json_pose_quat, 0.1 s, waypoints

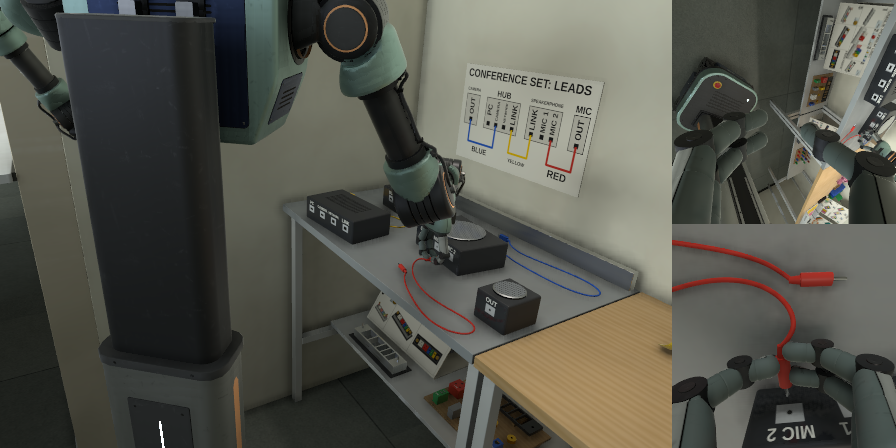R 457 -398 34, -2 3 -100, 87 50 0, 4, tips 0 -12 129, 12 7 130, -12 11 131. L 375 347 178, 13 -56 -81, 59 -62 52, 30, tips 0 24 146, 12 -23 147, -12 -23 147. Base. Camera -711 -373 608, 90 17 -39, 20 -98 3
{"right": {"position": [0.457, -0.398, 0.034], "rotation": [0.016, -0.502, -0.865, -0.009], "gripper": 0.004, "thumb": [0.000, -0.012, 0.129], "index": [0.012, 0.007, 0.130], "middle": [-0.012, 0.011, 0.131]}, "left": {"position": [0.375, 0.347, 0.178], "rotation": [0.302, 0.899, 0.315, -0.034], "gripper": 0.030, "thumb": [0.000, 0.024, 0.146], "index": [0.012, -0.023, 0.147], "middle": [-0.012, -0.023, 0.147]}, "base": [0.000, 0.000, 0.000]}

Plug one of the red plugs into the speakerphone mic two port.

{"right": {"position": [0.463, -0.409, 0.034], "rotation": [0.005, -0.502, -0.865, -0.003], "gripper": 0.000, "thumb": [0.000, 0.002, 0.120], "index": [0.012, -0.005, 0.123], "middle": [-0.012, 0.000, 0.124]}, "left": {"position": [0.374, 0.347, 0.178], "gripper": 0.029}, "base": [0.000, 0.000, 0.001]}
